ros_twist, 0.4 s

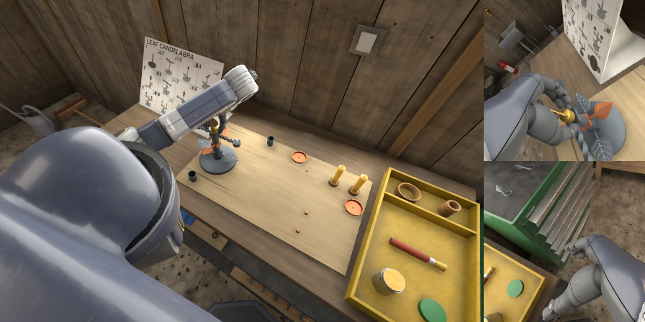R 288 -406 204, 51 47 -72, 33 -88 -34, 96, tips 15 -12 123, 21 106 124, 4 106 125, -13 107 122, -28 104 102. L 445 480 178, 1 1 -100, 14 -99 -1, 34, tips 15 -22 124, 24 -71 125, 6 -71 125, -10 -40 66, -21 -39 59. Base. Head 41 51. Camera 90 50 690, 47 41 -78, 66 -75 0

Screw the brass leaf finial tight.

right_twist: {linear: {x: 0.000, y: 0.000, z: 0.000}, angular: {x: 0.00, y: 0.00, z: 0.00}}
right_gripper: {position: 0.096}
right_thumb: {thumb_x: 0.000, thumb_y: 0.000, thumb_z: 0.000}
right_index: {index_x: 0.000, index_y: 0.000, index_z: 0.000}
right_middle: {middle_x: 0.000, middle_y: 0.000, middle_z: 0.000}
right_ring: {ring_x: 0.000, ring_y: 0.000, ring_z: 0.000}
right_little: {little_x: 0.000, little_y: 0.000, little_z: 0.000}
left_twist: {linear: {x: -0.004, y: 0.001, z: -0.003}, angular: {x: 0.00, y: 0.00, z: 0.46}}
left_gripper: {position: 0.034}
left_thumb: {thumb_x: 0.000, thumb_y: 0.000, thumb_z: 0.000}
left_index: {index_x: 0.000, index_y: 0.000, index_z: 0.000}
left_middle: {middle_x: 0.000, middle_y: 0.000, middle_z: 0.000}
left_ring: {ring_x: 0.000, ring_y: 0.000, ring_z: 0.000}
left_little: {little_x: 0.000, little_y: 0.000, little_z: 0.000}
cmd_vel: {linear: {x: 0.000, y: 0.000}, angular: {z: 0.000}}
head: {pan: 0.00, tilt: 0.00}
